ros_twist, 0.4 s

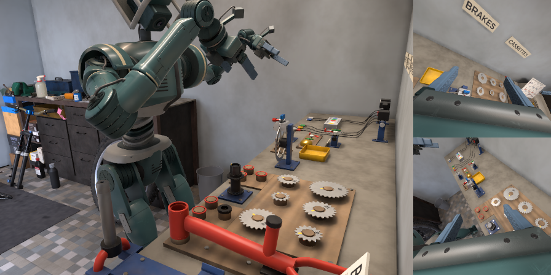R 420 -61 410, 17 73 -66, 92 -35 -14, 93. L 395 390 428, 86 -27 -44, -8 -91 41, 103. Base. Camera 777 -834 469, -50 82 -28, 86 51 -3

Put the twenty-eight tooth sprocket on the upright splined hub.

right_twist: {linear: {x: 0.069, y: 0.043, z: -0.071}, angular: {x: -0.14, y: 0.12, z: -0.37}}
right_gripper: {position: 0.078}
left_twist: {linear: {x: 0.142, y: -0.023, z: -0.153}, angular: {x: -0.34, y: -0.43, z: -0.25}}
left_gripper: {position: 0.096}
cmd_vel: {linear: {x: 0.000, y: 0.000}, angular: {z: 0.000}}
